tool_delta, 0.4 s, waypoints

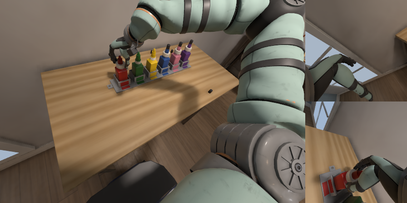R -80 288 358, 1 100 1, -89 0 46, 41, tips 13 14 104, 17 66 105, 3 68 105. L -487 120 -45, 0 100 0, 77 0 -64, 81, tips 13 10 103, 18 -89 104, 3 -90 105. Base. Camera 405, 14 83 55, 99 -17 0

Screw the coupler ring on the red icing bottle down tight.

R499502500499502487498t500501500i500497500m500496500 L500500500 B500500500
